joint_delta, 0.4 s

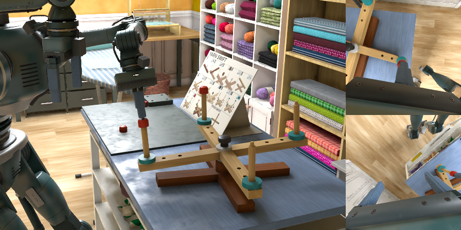R joints -7 126 28 110 -50 93 -148, 350 -325 360, 0 0 -100, 0 100 0, 110. L joints 99 14 -89 96 -93 74 18, 457 -71 223, 24 -29 -93, -90 -41 -10, 0. Torso joints 396. Base. Camera 744 -1241 634, -16 93 -33, 99 17 0

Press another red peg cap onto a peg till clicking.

R501501501499501501500500 L500498523453554525456500 B500500500
